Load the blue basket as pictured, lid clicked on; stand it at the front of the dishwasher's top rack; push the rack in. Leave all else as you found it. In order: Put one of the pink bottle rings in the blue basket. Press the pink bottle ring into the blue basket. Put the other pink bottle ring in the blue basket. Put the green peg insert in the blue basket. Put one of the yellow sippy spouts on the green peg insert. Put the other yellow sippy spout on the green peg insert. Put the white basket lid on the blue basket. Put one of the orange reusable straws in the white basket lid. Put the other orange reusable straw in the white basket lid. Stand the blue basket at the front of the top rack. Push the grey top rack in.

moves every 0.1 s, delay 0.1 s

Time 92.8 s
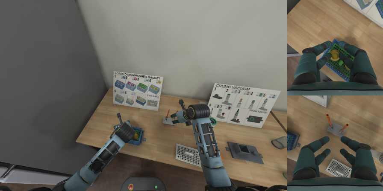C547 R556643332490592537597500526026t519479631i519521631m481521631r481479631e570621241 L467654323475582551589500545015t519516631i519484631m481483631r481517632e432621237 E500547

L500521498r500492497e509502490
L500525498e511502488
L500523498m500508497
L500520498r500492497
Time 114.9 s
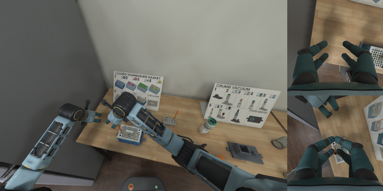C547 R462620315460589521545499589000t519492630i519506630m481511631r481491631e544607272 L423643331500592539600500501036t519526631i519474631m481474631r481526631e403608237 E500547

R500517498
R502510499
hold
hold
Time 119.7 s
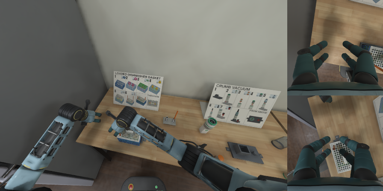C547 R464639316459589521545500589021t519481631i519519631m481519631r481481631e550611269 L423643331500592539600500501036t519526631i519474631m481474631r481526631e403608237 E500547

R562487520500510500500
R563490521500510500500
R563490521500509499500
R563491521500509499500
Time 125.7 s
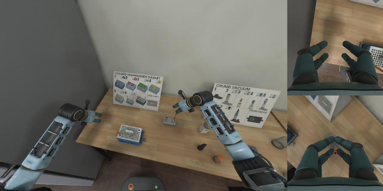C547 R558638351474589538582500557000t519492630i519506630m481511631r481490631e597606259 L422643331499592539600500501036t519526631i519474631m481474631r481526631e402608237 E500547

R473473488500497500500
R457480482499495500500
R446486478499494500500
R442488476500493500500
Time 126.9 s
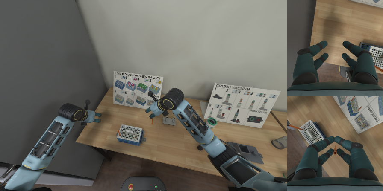C547 R511623331468589532571500570000t519492630i519506630m481511631r481490631e578610268 L423643331499592539600500501036t519526631i519474631m481474631r481526631e402608237 E500547

R455502480500495501500e475501507
R468506485500496501500
R483508491
R493506496
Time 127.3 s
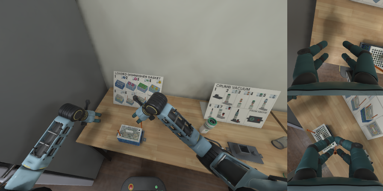C547 R494624325467589530566499575000t519492630i519506630m481511631r481490631e569611271 L423643331500592539600500501036t519526631i519474631m481474631r481526631e403608237 E500547

R499504498
hold
hold
hold
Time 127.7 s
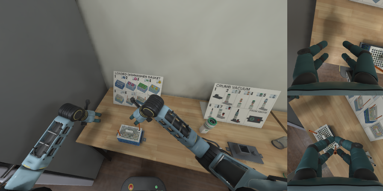C547 R492626324466589530566500575000t519492630i519506630m481511631r481490631e568611270 L423643331500592539600500501036t519526631i519474631m481474631r481526631e402608237 E500547

hold
hold
R502499499
R503499499
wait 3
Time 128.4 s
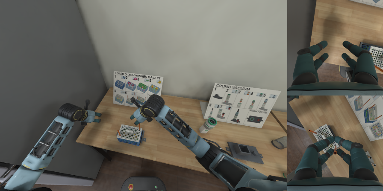C547 R492625324466589530566500575000t519492630i519506630m481511631r481490631e568611270 L423643331500592539600500501036t519526631i519474631m481474631r481526631e402608237 E500547

R499504500
R497508500
R497511500
R498512499
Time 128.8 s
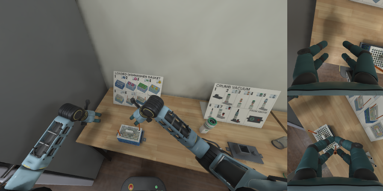C547 R492627324466589530566500575000t519492630i519506630m481511631r481490631e568611270 L423643331500592539600500501036t519526631i519474631m481474631r481526631e402608237 E500547

R500514499
R501517499
R501524499
R501530499
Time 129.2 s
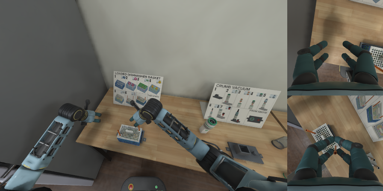C547 R491632324466589530566500575000t519492630i519506630m481511631r481490631e569612268 L423643331500592539600500501036t519526631i519474631m481474631r481526631e402608237 E500547

R501534499
R501533499
R501527498
R501519499
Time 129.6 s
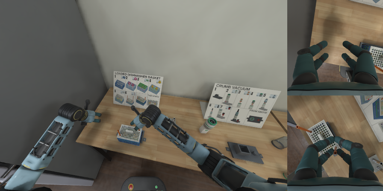C547 R491644324466589530566500575000t519492630i519506630m481511631r481490631e570614265 L423643331500592539600500501036t519526631i519474631m481474631r481526631e402608237 E500547

R501511499
R501505499
hold
hold
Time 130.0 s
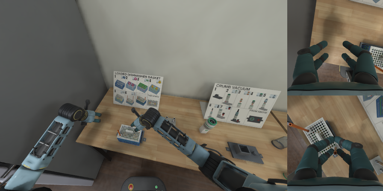C547 R491648324466589530566500575000t519492630i519506630m481511631r481490631e570615263 L423643331500592539600500501036t519526631i519474631m481474631r481526631e402608237 E500547

R501500499
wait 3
Rt500501500i500498499m500496499r500503499
Rt500496501i500504500m500501500r500498500
Rt500491501i500511501m500507500r500493500
Rt500489500i500513500m500508500r500491500
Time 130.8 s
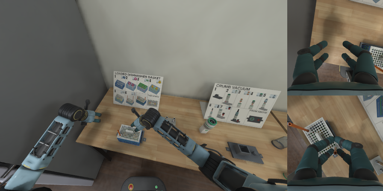C547 R491648324466589530566500575000t519492631i519506631m481511631r481490631e570615263 L423643331500592539600500501036t519526631i519474631m481474631r481526631e402608237 E500547

Rm500508500
Ri500506500m500504500
hold
hold
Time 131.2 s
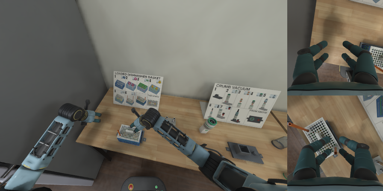C547 R491648324466589530566500575021t519481631i519518631m481519631r481482631e570615263 L423643331500592539600500501036t519526631i519474631m481474631r481526631e402608237 E500547

L509497497499506500500
L524493493498518501500
L538490490497529502500
L545488488496535502500
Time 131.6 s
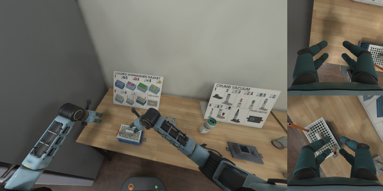C547 R491648324466589530566500575022t519481631i519519631m481519631r481481631e570615263 L425642330502592538600500494036t519526631i519474631m481474631r481526631e402607238 E500547

L547487488496537501500
L547488488496537501500
R502490499 L548488488496538501500
R504473498e502495508 L549490488496538502500
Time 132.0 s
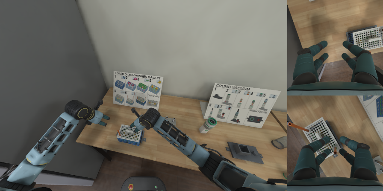C547 R491648324466589530566500575022t519481631i519519631m481519631r481481631e570615263 L441638326514594531589502454036t519526631i519474631m481474631r481526631e401606243 E500547

R517463497500505500500e509496506 L549491487496538502500
R536465496499513500500e519498497 L550492487497538503500
R554474494499520500500 L550493487497538503500
R564481493499524499500 L551493488498538504500
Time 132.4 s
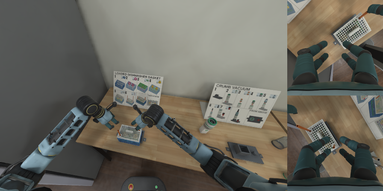C547 R496638323467589531570500572022t519481631i519519631m481519631r481481631e573614264 L457636322522596518561501421036t519526631i519474631m481474631r481526631e404606252 E500547

R568485492499525499500 L548497488498538504500
R569488493499525499500 L542503490498537504500
R569491493499525499500e534495474 L531514492498537503500
R569493493499525498500 L519528495499537503500
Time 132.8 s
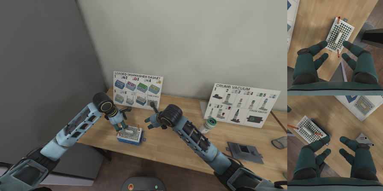C547 R517632322477589538587501550022t519481631i519519631m481519631r481481631e584614256 L473635319522597506520501402036t519526631i519474631m481474631r481526631e411606263 E500547

R561496493499522498500 L509535497499531503500
R547501494499518498500 L503534498500520502500
R530506496499512499500 L500526498
R516507498 L499516499
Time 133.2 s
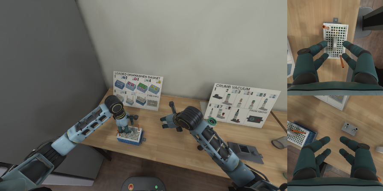C547 R538631320488590542596501526022t519481631i519519631m481519631r481481631e593612247 L478645317519598496483500401036t519526631i519474631m481474631r481526631e414605267 E500547

R506506499 L499509499
hold
R500501499 L500501499
hold
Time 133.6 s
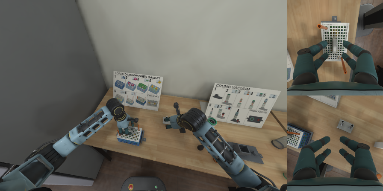C547 R543633320490590542598501521022t519481631i519519631m481519631r481481631e595612244 L478649317518598496481500402036t519526631i519474631m481474631r481526631e414606266 E500547

hold
hold
hold
R499499499
hold
hold
R499500499
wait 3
L499509499t500496499i500505499m500505499r500495499
L499518500t500487496i500520494m500520494r500481494
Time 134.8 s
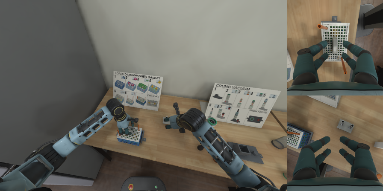C547 R542633320491590542598500521022t519481631i519519631m481519631r481481631e595612244 L478649317519598496481500402036t519526631i519474631m481474631r481526631e414606266 E500547

L499524500t500495498i500508498m500508498r500493498
L499523500t500486495i500521492m500521492r500479492
L499519499t500505502i500493503m500492503r500507503
L499515499i500491503m500491503
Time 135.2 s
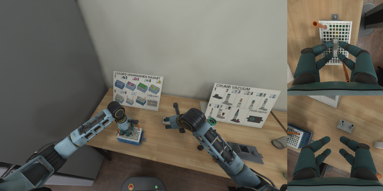C547 R542633320491590542598500521022t519481631i519519631m481519631r481481631e595612244 L478656318518598496481500402014t519517629i519487628m481487628r481514628e415607265 E500547

L499512498m500487504r500512504
L500507499m500493502r500506502
L500502499m500498501
hold
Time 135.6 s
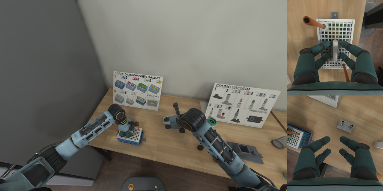C547 R542633320491590542598500521022t519481631i519519631m481519631r481481631e595612244 L478661318519598496481500402026t519522631i519479631m481478631r481522631e415608264 E500547

L500500499
hold
Lr500499500
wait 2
Le507506495
Le512511490
hold
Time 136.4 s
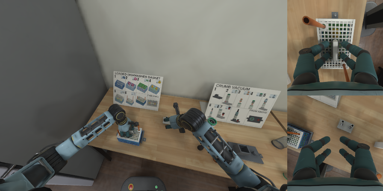C547 R542633320491590542598500521022t519481631i519519631m481519631r481481631e595612244 L478661318518598497481500402028t519522631i519478631m481478631r481522631e415608264 E500547

Lm500500499
hold
Lr500501500
hold
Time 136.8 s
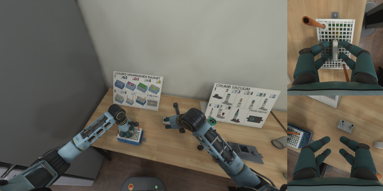C547 R542633320491590542598500521022t519481631i519519631m481519631r481481631e595612244 L478661318518598496481500402028t519522631i519478631m481478630r481521631e418610261 E500547

hold
Rt500496500i500504500m500504500r500496500 Lt500496500i500505500m500503501r500495500
hold
Lt500496500m500504500
Lt500496500i500505500m500505500r500495500
Lt500496500i500505500m500505500r500495500
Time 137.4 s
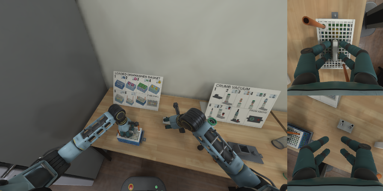C547 R542633320491590542598500521029t519477631i519522631m481522631r481477631e595612244 L478661318518598496481500402020t519518631i519482631m481480631r481518631e418611261 E500547

Lt500496500m500505500r500495500
Lt500496500i500505500m500505500r500495500
Lt500496500i500505500m500505500r500495500
Lt500496500i500499500m500505500r500495500
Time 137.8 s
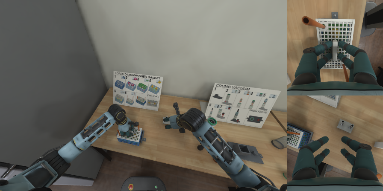C547 R542633320491590542598500521030t519477631i519523631m481523631r481477631e595612244 L478661318518598496481500402011t519514631i519486631m481485631r481514631e418611261 E500547

Lt500501500i500499500m500501500r500494500
Lt500493497i500513495m500512495r500488495
Lt500482491i500530484m500528484r500472484
Lt500473483i500541470m500541470r500460469
Lt500472482i500541468m500541468r500459467
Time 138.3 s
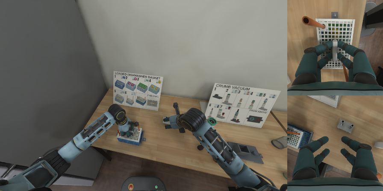C547 R542633320491590542598500521030t519477631i519523631m481523631r481477631e595612244 L478661318518598496481500402006t519511630i519488631m481488631r481511631e418611262 E500547

Lt500473483
R501499498
L500497499
L500488499
L500479499
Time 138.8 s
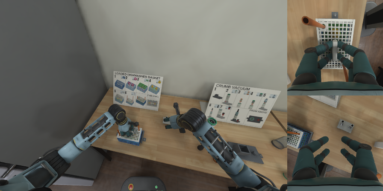C547 R542633320491590542598500521030t519477631i519523631m481523631r481477631e595612244 L478661318518598496481500402005t519510630i519489631m481489631r481510631e418611261 E500547

L499472499
L493471497500501500500
L479475491
L463480485
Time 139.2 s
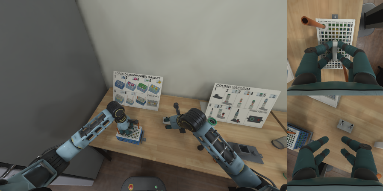C547 R542633320491590542598500521030t519477631i519523631m481523631r481477631e595612244 L477653317519598497481500402005t519510630i519489631m481489631r481510631e417609262 E500547

L451487480
L444491478
L441496477
L443498478
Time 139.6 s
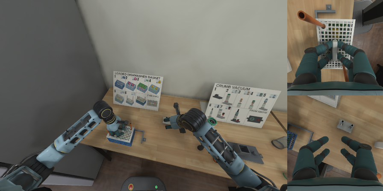C547 R543633320491590542598501521030t519477631i519523631m481523631r481477631e595612244 L463648312519598497481501402005t519510630i519489631m481489631r481510631e405606255 E500547

L451500480
L462500485
L475500490
L486499494
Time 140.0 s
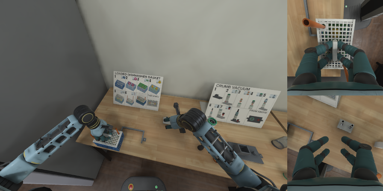C547 R543633320491590542598500521030t519477631i519523631m481523631r481477631e596612244 L446647305519598497480501402005t519510630i519489631m481489631r481510631e393598244 E500547

L494499496
hold
hold
hold
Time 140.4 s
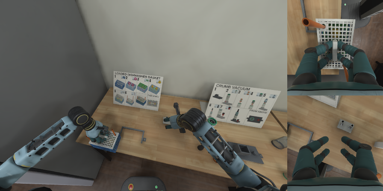C547 R543633320491590542598500521030t519477631i519523631m481523631r481477631e595612244 L442648304519598496480500402005t519510630i519489631m481489631r481510631e390596242 E500547

hold
hold
hold
hold
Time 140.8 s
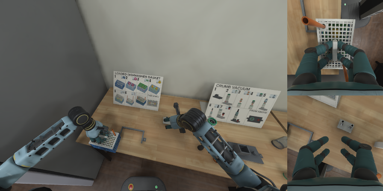C547 R543633320491590542598500521030t519477631i519523631m481523631r481477631e595612244 L442648304518598496480500402005t519510630i519489631m481489631r481510631e390596242 E500547

Lt500474484i500541467r500461468
hold
hold
hold
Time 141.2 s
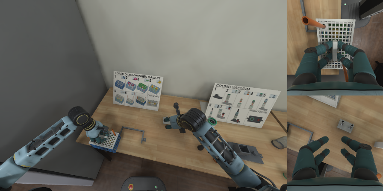C547 R543633320491590542598500521030t519477631i519523631m481523631r481477631e595612244 L442648304518598496480500402005t519510630i519489631m481489631r481510631e390596242 E500547

B498500500
B492501500
B481503500
B469504500
B458505500
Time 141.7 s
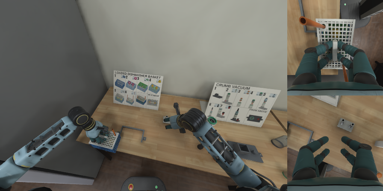C548 R542633319491590542598501521030t519477631i519523631m481523631r481477631e595612242 L442648303518598496480500402005t519510630i519489631m481489631r481510631e390596240 E500547

B449507500
B442508500
B437508500
B434508500
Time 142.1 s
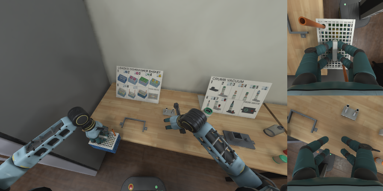C547 R543633319491590542598500521030t519477631i519523631m481523631r481477631e595612243 L442647303518598496480500402005t519510630i519489631m481489631r481510631e390596241 E500547

R501500500 B433509500
B433509500
B436509500
B441508499
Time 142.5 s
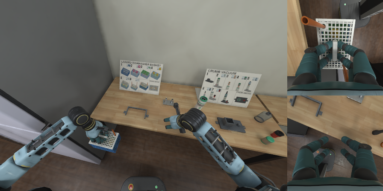C547 R543633320491590542598500521030t519477631i519523631m481523631r481477631e595612244 L442648304518598496480500402005t519510630i519489631m481489631r481510631e390596242 E500547

B449507499
B457505500
B467504500
B478503500
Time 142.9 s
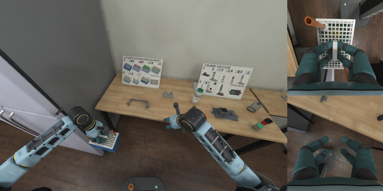C547 R543633321491590542598500521030t519477631i519523631m481523631r481477631e596612246 L443648305519598497480500402005t519510630i519489631m481489631r481510631e391596243 E500547

B490501500
hold
hold
hold
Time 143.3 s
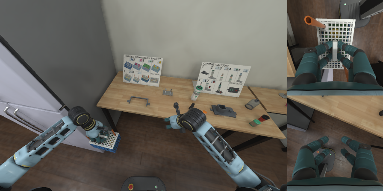C547 R543633320491590542598500521030t519477631i519523631m481523631r481477631e596612245 L443648304519598497480500402005t519510630i519489631m481489631r481510631e391596243 E500547

hold
Li500541466r500461469
hold
hold
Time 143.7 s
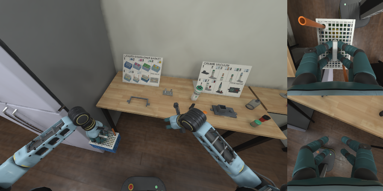C547 R543633320491590542598500521030t519477631i519523631m481523631r481477631e595612244 L442648304518598496480500402005t519510630i519489631m481489631r481510631e390596242 E500547

hold
hold
hold
hold
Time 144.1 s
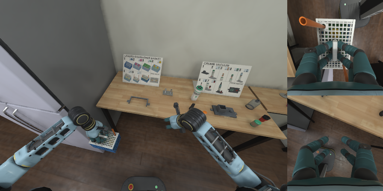C547 R543633320491590542598500521030t519477631i519523631m481523631r481477631e595612244 L442648304518598496480500402005t519510630i519489631m481489631r481510631e390596242 E500547

hold
hold
hold
hold
